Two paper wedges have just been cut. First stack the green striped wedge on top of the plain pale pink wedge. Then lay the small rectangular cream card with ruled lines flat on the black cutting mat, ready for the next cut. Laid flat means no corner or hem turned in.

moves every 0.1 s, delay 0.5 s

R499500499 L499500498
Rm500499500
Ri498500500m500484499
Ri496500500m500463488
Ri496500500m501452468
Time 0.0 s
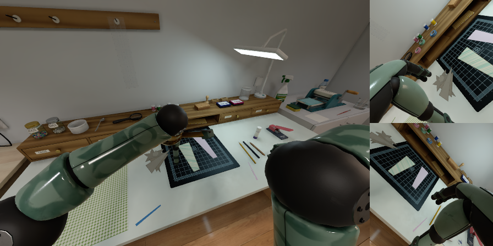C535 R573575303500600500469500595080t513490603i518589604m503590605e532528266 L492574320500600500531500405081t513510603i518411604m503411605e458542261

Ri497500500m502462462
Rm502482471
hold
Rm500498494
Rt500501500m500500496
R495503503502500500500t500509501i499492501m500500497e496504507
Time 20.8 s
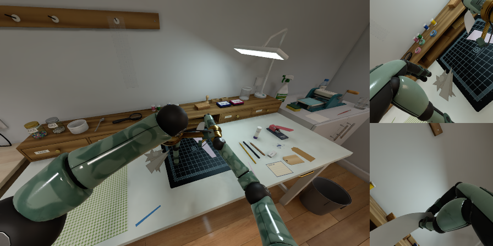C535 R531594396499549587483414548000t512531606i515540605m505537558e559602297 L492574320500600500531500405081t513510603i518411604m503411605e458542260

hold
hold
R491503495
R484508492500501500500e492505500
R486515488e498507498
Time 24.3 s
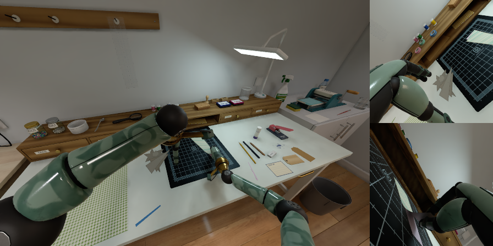C535 R542635374507567574475429566000t512531606i515540605m505537558e578605285 L492574320500600500531500405081t513510603i518411604m503411605e457542260

R509495479i500504500e515495488
R514493474e519489486
R525490479500501501500e521483484
R537486488
R543484493499502502500
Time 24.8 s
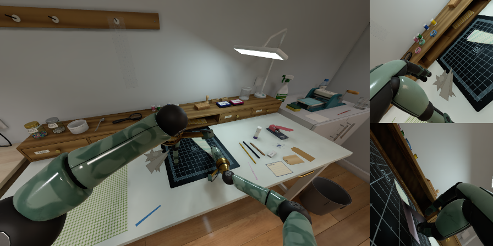C535 R543634372507567574475429566011t513522604i513556606m505537562e580604284 L492574320500600500531500405081t513510603i518411604m503411605e457542260

R545484493499503502500
R546485492499503502500
R546487492
R547488492500502501500
R548490492500503502500
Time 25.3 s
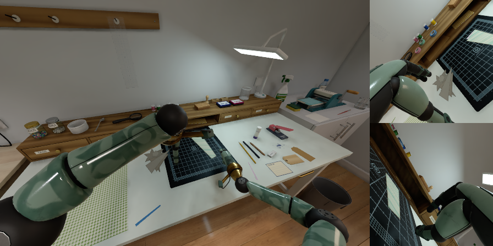C535 R555629363507567574476429566016t513519605i513560605m505537563e591596275 L492573320500600500531500405081t513510603i518411604m503411605e457542260

R548493492499503502500
R547495492499503502500
R547499492499503502500
R547503491499503502500
R545509492500503502500
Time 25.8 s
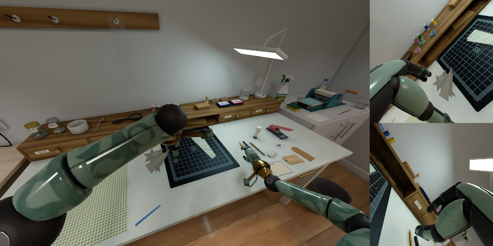C535 R580622359507569572481430569016t513519605i513560606m505537563e598580267 L492573320500600500531500405081t513510603i518411604m503411605e457542260

R540515493500502502500
R531519494500502502500
R523522495499502501500
R516520496
R510516496500502500500
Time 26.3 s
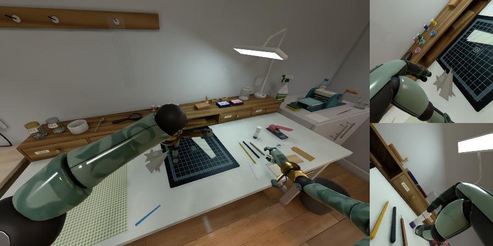C535 R608621355508570571487430571016t513519605i513560606m505537563e599576264 L491573320500600500531500405081t513510603i518411604m503411605e457542260

R503508497
R499501497500501500500
hold
hold
hold
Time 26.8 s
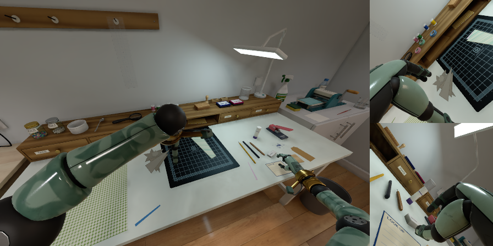C535 R624631353508571570491431571016t513519605i513560606m505537563e595589269 L491573320500600500531500405081t513510603i518411604m503411605e456542260

hold
R496499497
hold
R497498496500500500500
hold
R497499497
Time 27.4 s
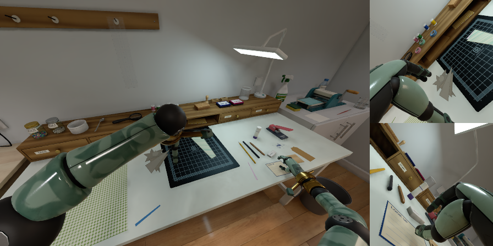C535 R626634353509571570492431572016t513519605i513560606m505537563e594592271 L491573320500600500531500405081t513510603i518411604m503411605e457542260

hold
R497501498
R498505498
R498507497
R497506497
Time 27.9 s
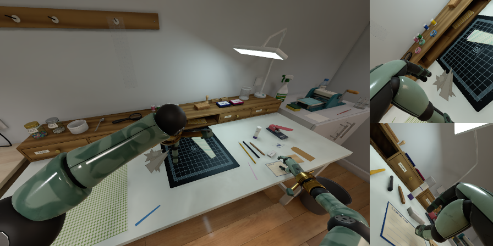C535 R626634352509571570492431572016t513519605i513560606m505537563e595591270 L491573320500600500531500405081t513510603i518411604m503411605e457542260

R496503494
R495502490
R495501484
R493500476t501495501
R492500474t501493501
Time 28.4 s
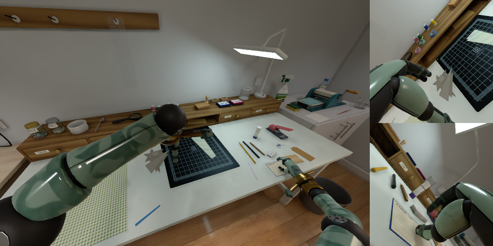C535 R626636353509571570492430571015t513521604i513560606m505537563e594594271 L491573320500600500531500405081t513510603i518411604m503411605e457542260

R494500480
R496500487t501492501
R497499492t501492501
R497497495t501492501
R498492497t501492501
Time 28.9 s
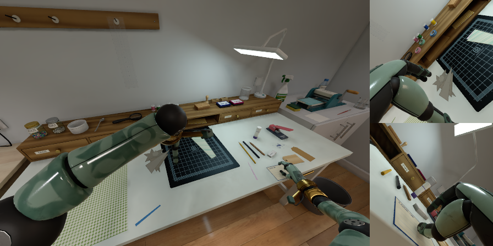C535 R624637345509571570492430571012t512524604i513560606m505537563e597588267 L492574320500600500531500405081t513510603i518411604m503411605e457542260

R500489493501500500500t500493501
R502488482504500501500t499500500
R504494471506500501500t499504500
R507502465508500501500
R507510468508500502500
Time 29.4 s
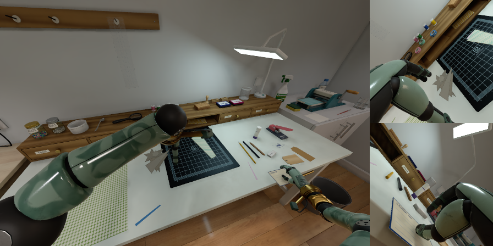C535 R623636341509571570492431572017t513519605i513560606m505537563e598582265 L492574320500600500531500405081t513510603i518411604m503411605e457542261

R504516479507500502500
R500517492507500501500
R497515503507500501500
R495510512505500501500
R494504519503500500500
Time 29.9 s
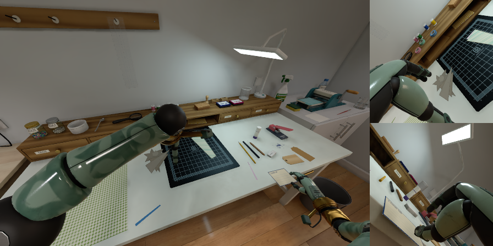C535 R626633328508564577494424564017t513518605i513560606m505537563e599579264 L491573320500600500531500405081t513510603i518411604m503411605e457542261

R494500518
R496498508
hold
hold
hold
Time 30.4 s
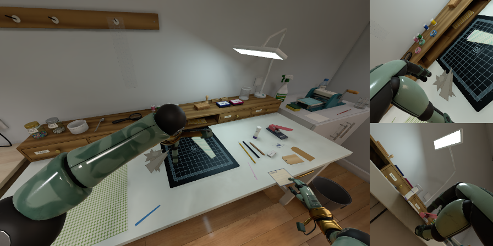C535 R625641329506555583496417555016t513519605i513560606m505537563e596593265 L491574320500600500531500405081t513510603i518411604m503411605e456542260

R498499499
Rt500505500i500496500
R497497499t500507500i500494500
R496495498
R497493497t500506500i500494500
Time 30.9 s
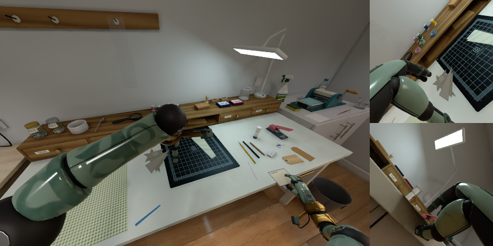C535 R624641333506555584495416555016t513519605i513560606m505537563e596595266 L491573320500600500531500405081t513510603i518411604m503411605e457542260

R498491497t500506500i500494500
R498490498t500506500i501494500
R498490499t500506500i501494500
R498491501t500507500i501494500
R497492503t500507499i501494499
R496492504t500507499i501494499
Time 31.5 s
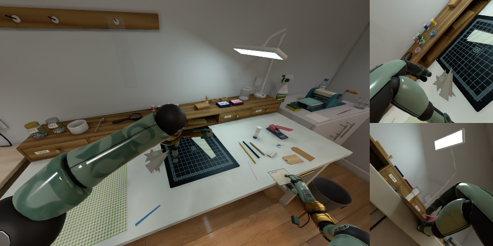C535 R624639333506555584496416555007t513525605i513554606m505537563e596593266 L491574320500600500531500405081t513510603i518411604m503411605e457542260

R496493505t500507499i501494498
R496496505
R497497504t500505499i500496499
R498498502t500508498i501491498m500500498
Rm500500497
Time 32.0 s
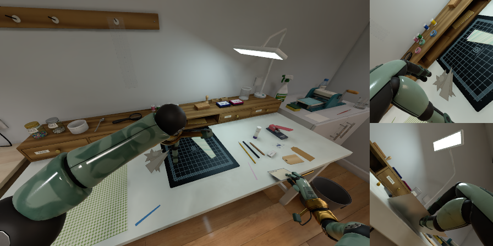C535 R623635334506555584496417555000t513534605i514546606m505537563e597588265 L491573320500600500531500405081t513510603i518411604m503411605e457542260

Rt500509497i501491497
Rm500500497
Rm500500497
hold
R499499499
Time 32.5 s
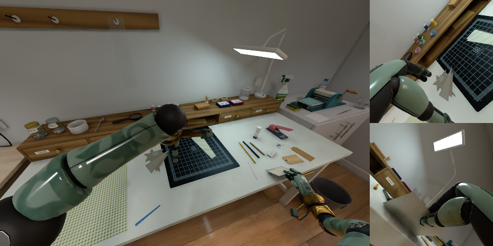C535 R622633337506555584495417555000t513535606i514546606m505537562e598586265 L491573320500600500531500405081t513510603i518411604m503411605e457542260

hold
R499500499
hold
R499499499
hold
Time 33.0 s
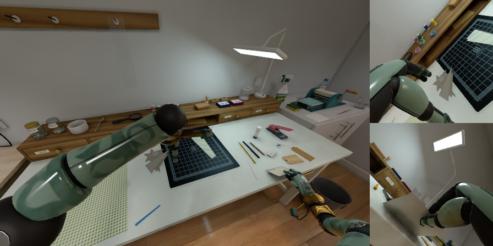C535 R622633337506555584495417555000t512535606i514546606m505537558e598586265 L491573320500600500531500405081t513510603i518411604m503411605e457542260

R498493499
R496482500
R490473501
R478468504
R465472506500499500500
R455484506500498500500
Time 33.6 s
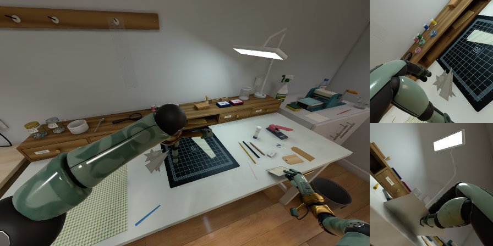C535 R622633337506555584496417555000t512535606i514546606m506537557e597587266 L491573320500600500531500405081t513510603i518411604m503411605e457542260

R450493507500498500500
R449498508499498500500
R449499507499498500500
R449499507
R449498507500498500500
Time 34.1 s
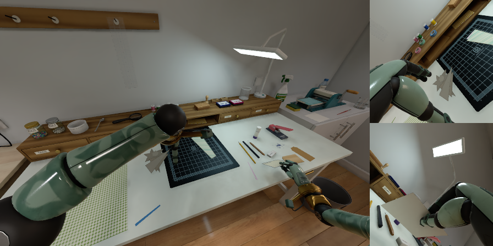C535 R611619340506555583495417555000t512535606i514546606m506537557e599573261 L491573320500600500531500405081t513510603i518411604m503411605e457542260

R449498507499498500500
R449499507499498500500
R449499507499498500500
R449498507499498499500
R449498506499498499500
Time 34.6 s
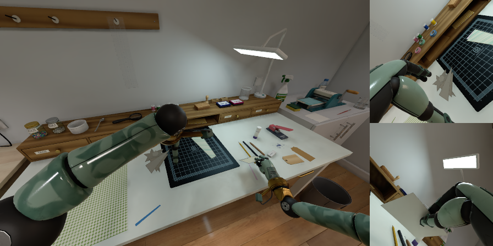C535 R583618344504556583494418556000t512535606i514546606m506537557e599573260 L492574320500600500531500405081t513510603i518411604m503411605e457542260

R450498506500498500500e483532523
R450498507500498500500e478535523
R451499507499498500500
R450499507
R451502506499498499500
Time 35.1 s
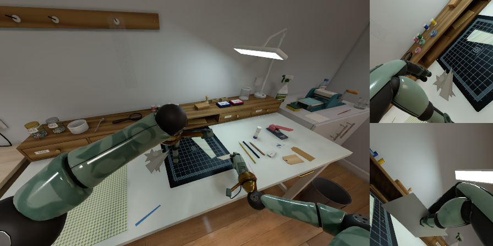C535 R555618349502558581492419558000t512535606i514546606m506537557e597584269 L492573320500600500531500405081t513510603i518411604m503411605e457542260

R455510505
R465518504
R478525502
R490526500e487515498
R497522499
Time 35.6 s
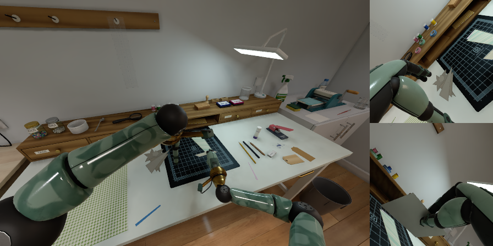C535 R528618353500559581490420559000t512535606i514546606m506537557e584601282 L492573320500600500531500405081t513510603i518411604m503411605e458542260

R499515498
hold
R500501499
hold
hold
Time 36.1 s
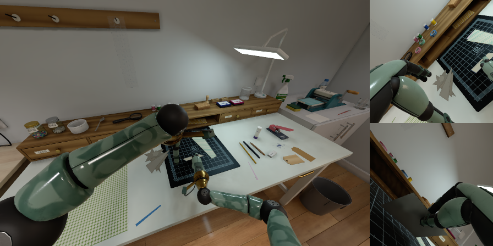C535 R515629355500560580489420559000t512535606i514546606m506537557e570611287 L492573320500600500531500405081t513510603i518411604m503411605e458542260

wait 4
R500500498t500506499i501495499
R500501498t500487502i499513502m500500502
R500502497t500464500i499534500m500500504
R501502496t500456497i499542497m500500505
R502501492m500500502
R503501487t500476495m500500502
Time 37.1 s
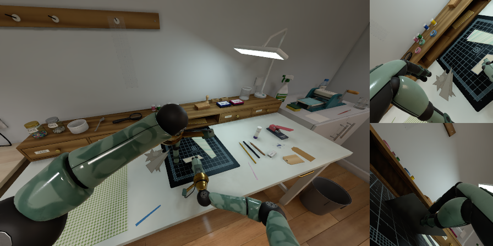C535 R515632355500560580489420559000t512535606i514546606m506537557e569612287 L492573320500600500531500405081t513510603i518411604m503411605e458542260

R505501482t501475494
R507496479t501473493
R508484481496504499500t501472492
R509471485492509499500t501475491e503493503
R513463491492511499500t500491496e501490506
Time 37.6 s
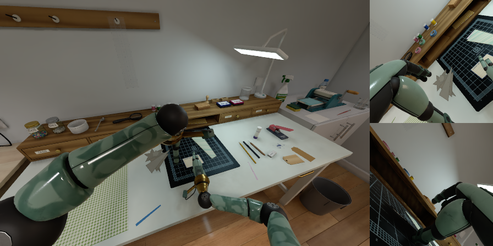C535 R516632353499559581489420559041t512508606i512586604m505537562e570612287 L492573320500600500531500405081t513510603i518411604m503411605e458542260

R518462495492511498500t499506502e502485509
R519466499492510498500t499511505e502485509
R517472501494508499500
R514479502496507499500t500506502
R510485502497505499500
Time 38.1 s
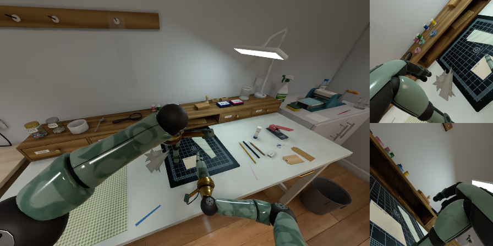C535 R520623344506566575494425566071t514479599i512589603m506537563e574610285 L492574320500600500531500405081t513510603i518411604m503411605e458542260

R505491500t500501500
R501497499500501500500
hold
hold
hold
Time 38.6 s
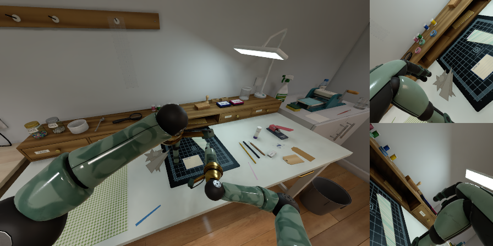C535 R530608345519574565504434575061t513489603i512589603m506537563e575602289 L492573320500600500531500405081t513510603i518411604m503411605e458542260

hold
hold
hold
hold
hold
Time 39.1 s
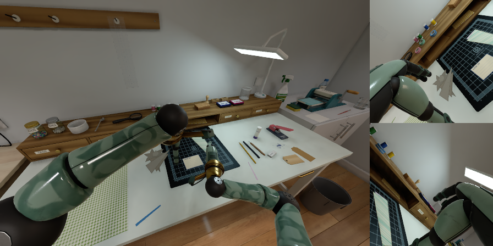C535 R531606345520574564505434575060t513490603i512589603m506537563e575601290 L492573320500600500531500405081t513510603i518411604m503411605e458542260

hold
hold
hold
hold
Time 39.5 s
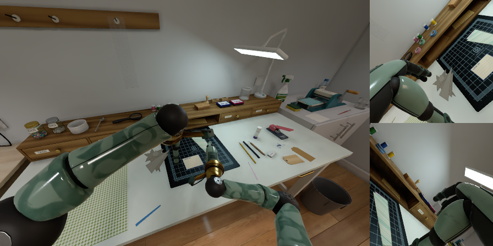C535 R531607345520574564505434575060t513490603i512589603m506537563e575601290 L492573320500600500531500405081t513510603i518411604m503411605e458542260

hold
hold
hold
hold
hold
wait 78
done
